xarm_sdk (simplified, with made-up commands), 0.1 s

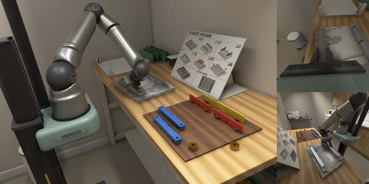R 379 194 50, -6 81 -59, 100 8 1, 24. Camera 32 -884 513, 31 85 -42, 91 -39 -12
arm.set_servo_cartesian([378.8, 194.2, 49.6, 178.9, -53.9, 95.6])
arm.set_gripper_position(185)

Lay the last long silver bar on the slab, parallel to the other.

arm.set_servo_cartesian([377.8, 194.4, 46.3, 179.6, -53.7, 95.1])
arm.set_gripper_position(104)
